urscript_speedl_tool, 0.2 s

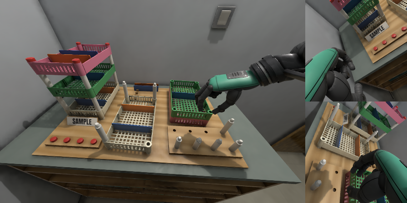R 184 228 239, -9 99 4, -92 -10 38, 28, tips 15 25 124, 24 68 126, 6 68 125, -10 40 66, -21 39 59. L -460 184 32, 0 100 0, -5 0 -100, 19, tips 17 -23 107, 17 -71 107, 7 -44 74, -10 -40 66, -21 -39 60. Base. Camera 1296, 1 64 76, 100 -1 0

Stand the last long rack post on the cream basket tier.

speedl(in_tool([-0.111, -0.195, 0.060, 0.00, 0.00, 0.00]), a=5) # right
rq_move(181) # right
set_thumb([0.000, 0.000, 0.000]) # right
set_index([0.000, 0.000, 0.000]) # right
set_middle([0.000, 0.000, 0.000]) # right
set_ring([0.000, 0.000, 0.000]) # right
set_little([0.000, 0.000, 0.000]) # right
speedl(in_tool([0.000, 0.000, 0.000, 0.00, 0.00, 0.00]), a=5) # left
rq_move(205) # left
set_thumb([0.000, 0.000, 0.000]) # left
set_index([0.000, 0.000, 0.000]) # left
set_middle([0.000, 0.000, 0.000]) # left
set_ring([0.000, 0.000, 0.000]) # left
set_little([0.000, 0.000, 0.000]) # left
set_base([0.000, 0.000, 0.00])
